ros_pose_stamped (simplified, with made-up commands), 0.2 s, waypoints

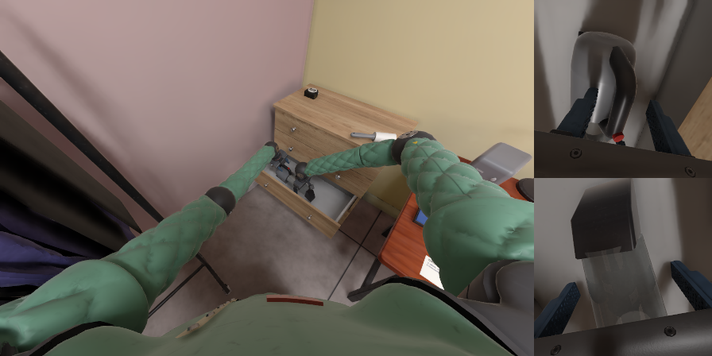R 796 -323 303, 11 -16 -98, -58 79 -19, 108. L 929 -224 381, 13 -46 -88, 53 -72 45, 58. Camera 140 -14 1244, 63 -8 -77, -12 -99 0
right_pose: {position: {x: 0.7957, y: -0.3230, z: 0.3034}, orientation: {x: -0.310, y: 0.946, z: -0.091, w: 0.027}}
right_gripper: {position: 0.1080}
left_pose: {position: {x: 0.9292, y: -0.2243, z: 0.3815}, orientation: {x: 0.928, y: 0.282, z: -0.005, w: 0.244}}
left_gripper: {position: 0.0582}

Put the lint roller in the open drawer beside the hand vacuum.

right_pose: {position: {x: 0.7928, y: -0.3211, z: 0.3213}, orientation: {x: -0.314, y: 0.945, z: -0.085, w: 0.025}}
left_pose: {position: {x: 0.9291, y: -0.2253, z: 0.3824}, orientation: {x: 0.928, y: 0.283, z: -0.009, w: 0.242}}
